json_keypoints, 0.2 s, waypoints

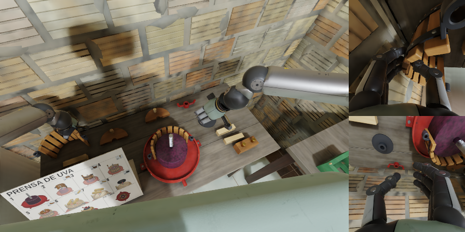R 501 -205 269, 37 19 -91, -46 89 0, 28, tips 0 -24 145, 23 22 147, 0 22 147, -23 22 147. L 604 475 114, 33 35 -88, -93 26 -25, 8, tips 0 12 144, 23 -8 146, 0 -13 147, -23 -11 147. Base. Camera 125 -10 873, 54 -8 -84, -15 -99 0
{"right": {"points": [456.7, -227.1, 378.5, 512.3, -225.8, 269.5, 490.6, -183.2, 269.4], "thumb": [0.0, -23.5, 145.1], "index": [23.0, 21.6, 146.6], "middle": [0.0, 22.1, 146.6], "ring": [-23.0, 21.9, 146.8]}, "left": {"points": [564.5, 433.1, 218.7, 591.5, 478.8, 110.2, 617.2, 471.7, 117.1], "thumb": [0.0, 12.2, 144.3], "index": [23.0, -7.6, 146.2], "middle": [0.0, -13.1, 146.5], "ring": [-23.0, -11.1, 146.7]}, "base": [0.0, 0.0, 0.000]}

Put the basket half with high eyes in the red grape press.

{"right": {"points": [456.4, -227.2, 378.5, 512.0, -225.8, 269.6, 490.4, -183.4, 269.5], "thumb": [0.0, -23.5, 145.2], "index": [23.0, 21.5, 146.5], "middle": [0.0, 22.0, 146.7], "ring": [-23.0, 22.5, 147.3]}, "left": {"points": [563.4, 432.8, 220.6, 593.9, 477.4, 112.9, 612.6, 472.3, 118.0], "thumb": [0.0, -11.7, 131.3], "index": [23.0, 5.1, 140.3], "middle": [0.0, 1.6, 140.5], "ring": [-23.0, 3.6, 140.8]}, "base": [0.0, -0.1, 0.000]}
